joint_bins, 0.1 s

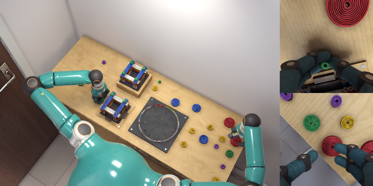R joints 112 93 -72 96 102 -94 -24, 520 -391 85, 1 0 -100, 59 81 1, 26, tips 0 -22 146, 12 21 146, -12 21 146. L joints 99 112 -70 134 -78 78 28, 367 349 18, -1 0 -100, 95 -31 0, 3, tips 0 12 145, 12 -2 144, -12 -14 147. Torso joints 343. Base. Camera -199 -310 1612, 39 27 -88, 54 -84 -2

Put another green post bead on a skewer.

128 128 128 128 128 128 128 53 128 128 128 128 128 128 128 128 128 128 129 128 128 128 128 127 0 128 128 128 128 128 128 128 128 128 128 128 128 128
